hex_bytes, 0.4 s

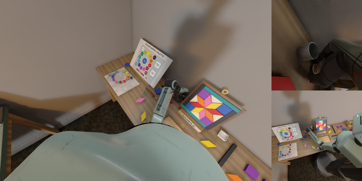R 397 746 420, 27 88 -38, 82 0 58, 22, tips 20 28 148, 20 85 150, 8 52 90, -13 48 79. Base. Camera 765, 0 82 57, 100 0 0

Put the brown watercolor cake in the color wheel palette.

7FD800818800800800DCE7FC8278008097C4802800800800800800800800800800
